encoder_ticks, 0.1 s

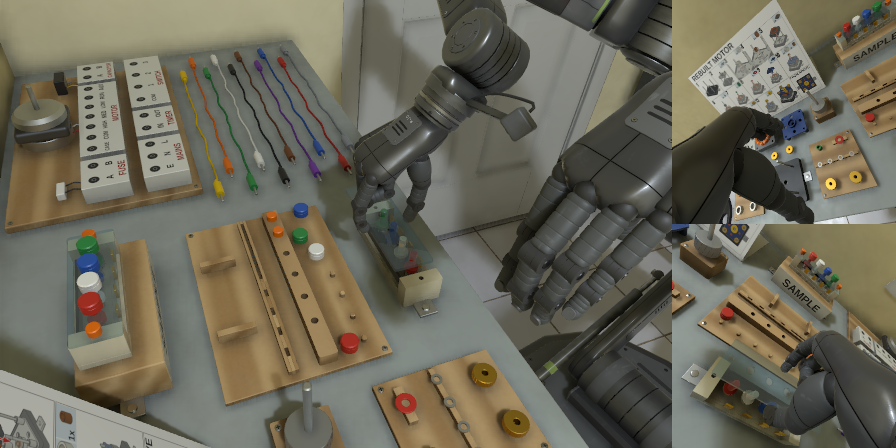R joints 130 55 -117 121 -115 70 -99, 511 -233 75, 1 0 -100, 98 -17 1, 30, tips 15 15 125, 15 76 125, 6 44 65, -10 42 57, -22 41 52. L joints 115 17 -70 93 -111 103 -110, 530 12 240, 0 0 -100, -100 0 0, 96, tips 15 12 123, 21 -106 124, 4 -106 125, -13 -107 122, -28 -104 102. Torso joints 176. Camera 825 158 517, -39 -63 -67, -86 51 2
3525,2673,714,3429,743,2848,926,30,15,15,125,15,76,125,6,44,65,-10,42,57,-22,41,52,3357,2239,1247,3103,787,3221,795,96,15,12,123,21,-106,124,4,-106,125,-13,-107,122,-28,-104,102,176

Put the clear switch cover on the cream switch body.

3519,2678,714,3445,738,2854,936,15,15,23,123,16,69,125,6,44,64,-10,42,57,-21,40,52,3353,2240,1245,3104,785,3219,796,96,15,12,123,21,-106,124,4,-106,125,-13,-107,122,-28,-104,102,177
